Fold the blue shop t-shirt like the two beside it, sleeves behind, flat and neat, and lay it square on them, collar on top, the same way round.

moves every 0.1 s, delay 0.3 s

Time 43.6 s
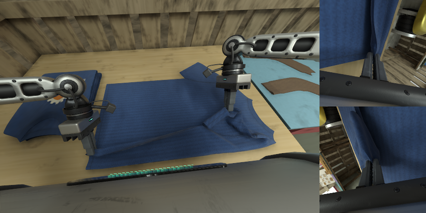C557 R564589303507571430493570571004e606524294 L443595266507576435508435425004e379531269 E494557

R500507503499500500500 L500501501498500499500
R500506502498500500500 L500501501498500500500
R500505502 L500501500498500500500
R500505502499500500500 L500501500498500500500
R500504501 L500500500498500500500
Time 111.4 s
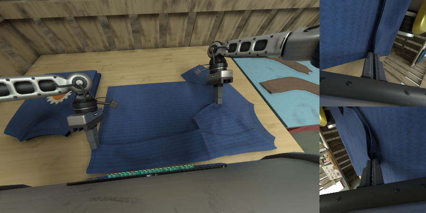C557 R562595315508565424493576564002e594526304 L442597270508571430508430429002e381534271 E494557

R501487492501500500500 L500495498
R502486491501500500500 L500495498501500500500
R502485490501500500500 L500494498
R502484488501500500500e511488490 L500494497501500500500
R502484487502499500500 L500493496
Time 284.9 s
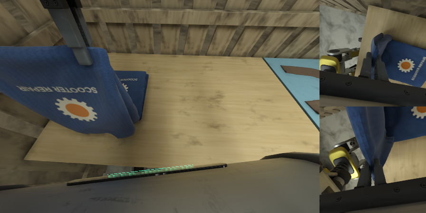C557 R466530294499597478505523597008e538485301 L411530297490597477503523597008e381489248 E494557

R501507502e501499500 L500506502
R500506502 L500507502501501500500
R500507502 L501507502
R500507502 L500507502500500500500
R500506502 L500507502
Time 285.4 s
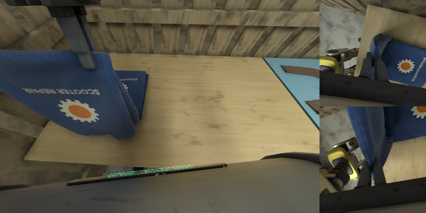C557 R466533295499597477505523597008e538485301 L411532298490597477503523597008e381490248 E494557

R500506502 L500506502
R500505502 L500505501
R500504502 L500504501
L500503501
R500501500
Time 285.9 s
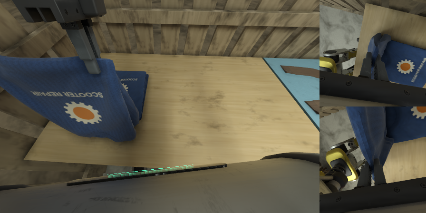C557 R466537296499597477505523597008e539487303 L411537299490597478503522597008e380491249 E494557

hold
hold
hold
hold
hold
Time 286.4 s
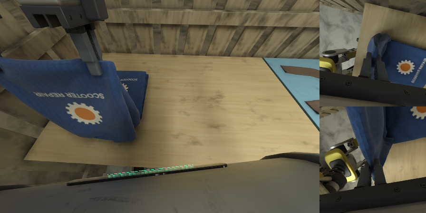C557 R466538296499597477505523597008e539487303 L411538299490597478503522597008e380491249 E494557

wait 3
R501500502 L500500502
R501500503 L501500503
R500500505499501500500 L501500505
R500500506 L500500505
R500501506 L500500506
R501501506 L501501507
R501500507 L501501508499500500500
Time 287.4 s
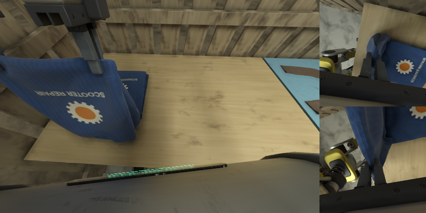C557 R466538298499597477505523597008e539488303 L411538301490597478503522597008e381491251 E494557

R501500509 L500500508
R500500509499500500500 L500500508499500499500
R500501509 L501500509
R501501509 L501500510
R501500509 L501500510
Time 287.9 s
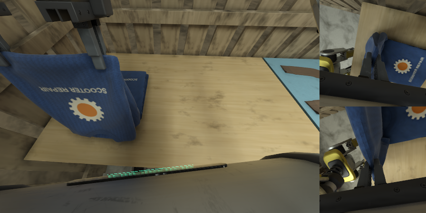C557 R466538302499597476505524597008e538489304 L411538305491597477503523597008e383490254 E494557

R501500510 L501501509
R501501510499500500500 L501501509499500500500
R501501509 L501500510
R500500509 L501500510
R500500509 L500500508
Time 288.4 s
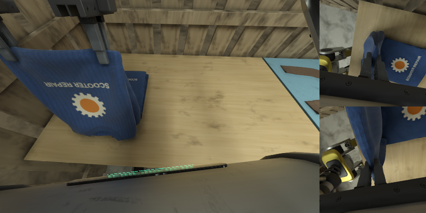C557 R467538308499597475505525597008e538491305 L412538310491597476503524597008e385489259 E494557

R500500508 L500501508
R501500507499500500500 L500501508499500499500
R501501507 L501500507
R500501507 L501500506
R500500506 L500500506
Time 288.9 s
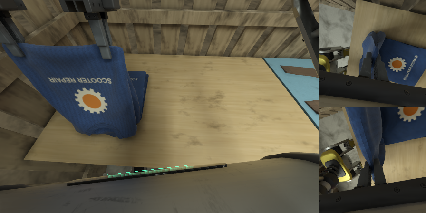C557 R467539312499597475505525597008e537492305 L412539315492597475503525597008e388489263 E494557

R500500505 L500500505
R501500504 L500500504
hold
hold
hold
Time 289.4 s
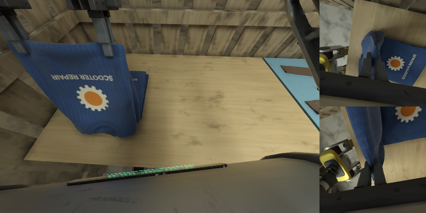C557 R467539315499597474505526596008e536493306 L412539318492597475503525597008e389488265 E494557

hold
hold
L500500500499500500500
Le503497500
hold
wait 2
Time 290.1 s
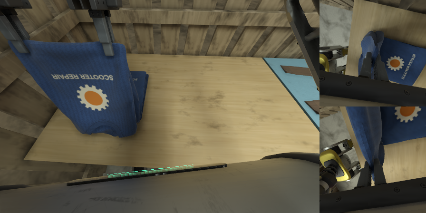C557 R467539315498597474505526597008e536493306 L412539318492596475503526597008e390488265 E494557

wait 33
R500500501 L501499501
R500500503 L501499503
R500500504 L500500504
R500500505 L500500505
R500499506 L501500506
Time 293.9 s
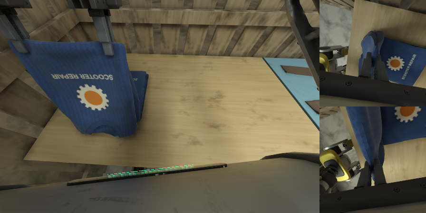C557 R467539316498597474505526596008e536493306 L413538319492596475503526597008e390487266 E494557

R501499507 L501500506
R501500507 L501499507
R500500507 L500499507500500499500
R500500507 L501500507
R500499507 L501500507
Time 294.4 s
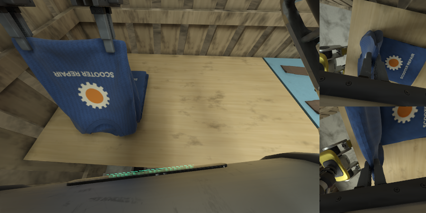C557 R468538319498597474505526596008e535494306 L413539322492596474503526597008e392487268 E494557

R501499507 L501499508
R501500507 L500500507
R501500506 L500500506
R500500505 L500500505
R500500505 L500499504
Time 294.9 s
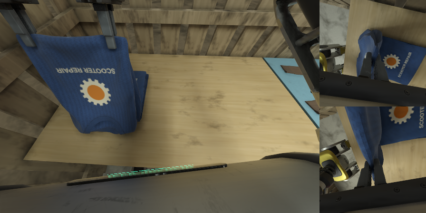C557 R468538323498597474505526596008e533495306 L413538326493596475503526597008e394488271 E494557

R500500504 L500500503499501499500
hold
L501500501500500500500
hold
hold
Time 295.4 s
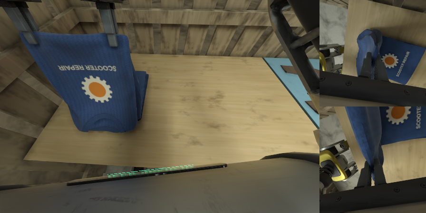C557 R468538325498597474505526596008e532496306 L413538328494596474504526596008e396488273 E494557

hold
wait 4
R500500502 L500500501
R500500503 L500500503
R501501504 L500501504
R501501505 L500501505
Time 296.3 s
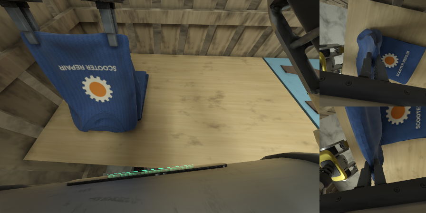C557 R468538326498597474505526597008e531496306 L413538328493596474504526596008e396488273 E494557

R501501506 L500501506500500499500
R500501507 L501501507
R500501507 L501501507
R501501507 L501501507501500500500
R501501507501500499500 L500501507
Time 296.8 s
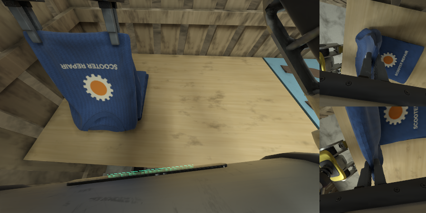C557 R468539329498597474505526596008e530497306 L413539331494596474504526596008e398489276 E494557

R501502507 L500502507501500499500
R501502506 L500502506
R500501506 L501501506
R500500505 L501500505
R500500504 L500500503
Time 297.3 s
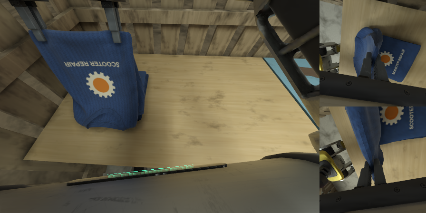C557 R469540332499597475505525597008e528499305 L414540335495597476504525597008e399490278 E494557

hold
hold
L500500500
hold
hold
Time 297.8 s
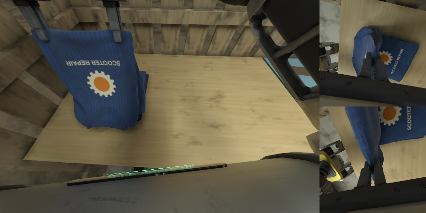C557 R469540334499597475505525597008e526500305 L414540336495597476504524597008e401490279 E494557

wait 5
R501500500
R501500501501500500500 L500500502
R501500503 L501500503501500500500
R501501504502500500500 L501500504502500500500
R500501505 L500500504
R500501505502500501500 L500501505502500499500
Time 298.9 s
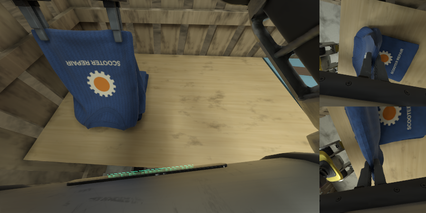C557 R469540334499597476505524597008e526499305 L414540337495597476504524597008e401490280 E494557

R501502505502500501500 L501502505
R501502505503500500500 L501502505502501500500
R501502505503500500500 L501502506503501500500
R500503505503500500500 L500503506
R500503506503500500500 L500503505502500499500
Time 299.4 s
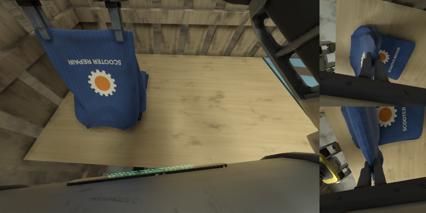C557 R469541337499598480505520598008e527499305 L414541339496598479504521598008e401491280 E494557

R500505505503500500500 L501504505503500499500
R500506505503500500500 L500505505503500499500
R501507505503500499500 L500506505502500499500
R501507505503500499500 L500507505502500499500
R500508504504500500500 L500508504503500499500
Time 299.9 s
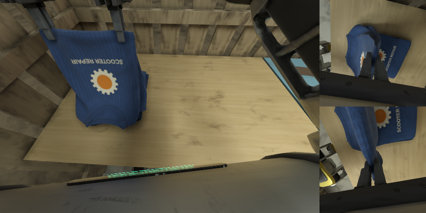C557 R469543340499599485505515599008e528499306 L414543342497599484505516599008e401492281 E494557

R500509504504500500500 L501509504504500499500
R500509505504500500500 L501509505503500499500
R500510506504500500500 L500510506503500499500
R501510506504500500500 L500510506503501499500
R501510506504500499500 L500510505503501499500
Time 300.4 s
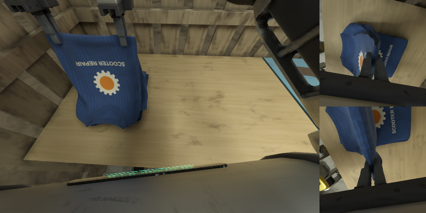C557 R469547342500600492505508600008e529500307 L414547345499599490505510599008e399494281 E494557

R500510505503500500500 L500510505503500499500
R499510505503500500500 L500510506503500500500
R500509507503500501500 L500510507502500500500
R500510506502500501500 L501510507502500500500e499509504
R501510507502500501500e501501501 L501510506
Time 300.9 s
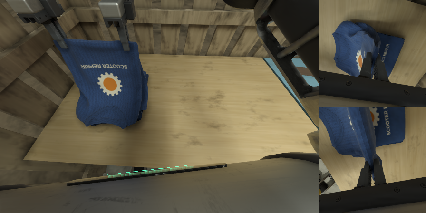C557 R470553345500600498505502600008e531502308 L415553348500600495505505600008e398496281 E494557

R501510507502500501500 L500511506501500500500
R500509506502500501500 L500510507502500500500
R500510506502500501500 L500510507
R500510506 L500510506501500500500
R501509506502500501500 L501509506502500500500
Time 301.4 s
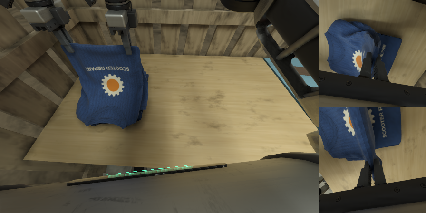C557 R470558349498600503504498600008e531503308 L415558352500600498505502600008e398500283 E494557

R501509506 L501509506
R501508506501501501500 L500509505
R500508505501500501500 L500508506501500500500
R500507505502500501500 L500507505
R500507504 L500507504501501500500
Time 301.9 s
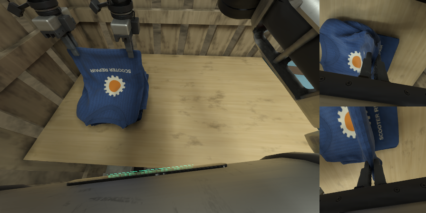C557 R470564352497600505504495600008e532506309 L415563355500600500505500600008e399502285 E494557

R500506504 L500506504
R500505504501500500500 L500505504501500500500
R500504503 L500505503
R500503502 L500503502501500500500
R500501501
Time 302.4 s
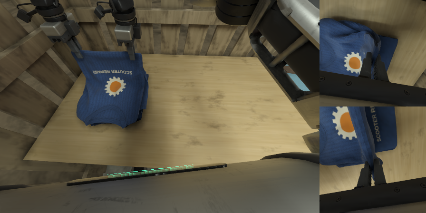C557 R470567355496600507505493600008e532508310 L415567358500600501505499600008e400504287 E494557

hold
hold
hold
hold
hold
hold
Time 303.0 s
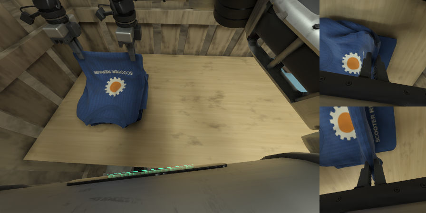C557 R470568355496600508505492600008e532508310 L415568358500600502505498600008e400505287 E494557

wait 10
R500501501 L501501501
R500503502501500501500 L501503502
R500505503 L500504502
R501505503 L500504503501500500500
R500505504501500500500 L500504503
R500505504 L501505503
R501506504501500500500 L501506504
R501506505501500501500 L500506505501500500500
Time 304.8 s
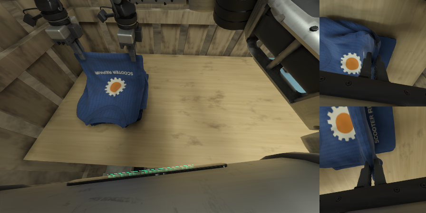C557 R470570357495599509505491600008e532510310 L415570360500600503505497600008e401506288 E494557

R500507506501500501500 L500506505
R500507505501501501500 L500507504
R500508505502500501500 L501507505501500500500
R501508506 L501507506
R501508506501500500500 L501507506501500501500
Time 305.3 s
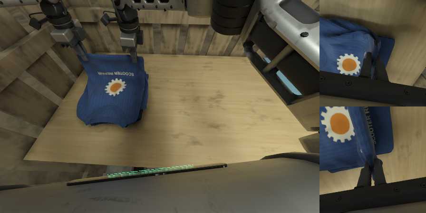C557 R470574359494599510505490599008e531512311 L415574362500600503505497600008e402508290 E494557

R500508506502501501500 L500508505
R500508506 L500509505501500500500
R501508506501500501500 L501509506502500500500
R500509506501500501500 L501509507
R500509506502500501500 L500509506
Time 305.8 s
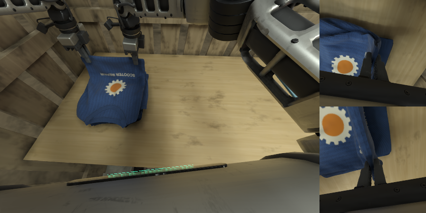C557 R471579363493599513506487599008e531515311 L416578365500600505505495600007e404511292 E494557

R500509506 L500508506501500500500
R501508507502500501500 L500508506
R500508506502500501500 L500509507502501500500
R501509506502500501500 L501510507
R500509506502500501500 L500510506
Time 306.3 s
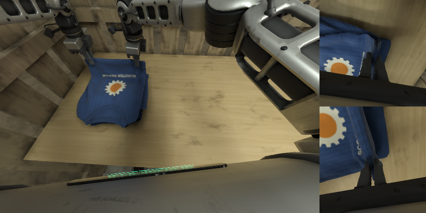C557 R471583366491598516506485599008e531518312 L416583368499600507505493600007e407515294 E494557

R500508506502500501500 L501509506501500501500
R500508505502500501500 L501508506
R500508505502500501500 L500508506501500500500
R501508506502500501500 L500509506501500500500
R500507506502500501500 L500509506501500500500
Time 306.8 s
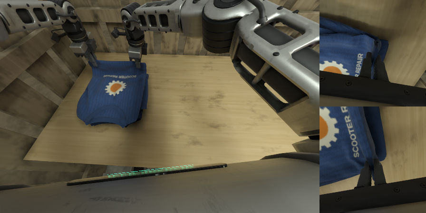C557 R471588369489598519506481598008e530521312 L416588372499600508505492600007e410519296 E494557

R500507505502500501500 L500507506502500500500
R500507504502500501500 L500507505
R500506505502500501500 L500507505
R500506505502500501500 L500506505501500500500
R500506504502500501500 L501505505502500500500
